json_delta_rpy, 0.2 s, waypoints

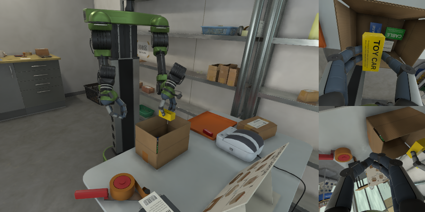R 509 -274 257, 45 38 -81, -20 92 33, 0, tips 0 -4 145, 12 4 146, -12 6 146. L 563 -26 246, 0 0 -100, 23 -97 -1, 37, tips 0 27 145, 12 -27 147, -12 -27 147. Base. Camera 1298 -577 666, -76 52 -39, 55 84 4

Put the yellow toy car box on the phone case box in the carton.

{"right": {"position": {"x": -0.1, "y": 0.1, "z": 0.1}, "thumb": {"thumb_x": 0.0, "thumb_y": 1.1, "thumb_z": -0.5}, "index": {"index_x": 0.0, "index_y": -1.3, "index_z": -0.9}, "middle": {"middle_x": 0.0, "middle_y": -0.1, "middle_z": 0.0}}, "left": {"position": {"x": -0.1, "y": -12.3, "z": -1.7}, "rotation": {"roll": -0.1, "pitch": -0.3, "yaw": -2.0}, "grip": 0.18, "thumb": {"thumb_x": 0.0, "thumb_y": -7.9, "thumb_z": -1.9}, "index": {"index_x": 0.0, "index_y": 6.6, "index_z": -1.3}, "middle": {"middle_x": 0.0, "middle_y": 6.6, "middle_z": -1.3}}, "base": {"forward": 0.0, "left": 0.1, "turn_left": 0.0}}
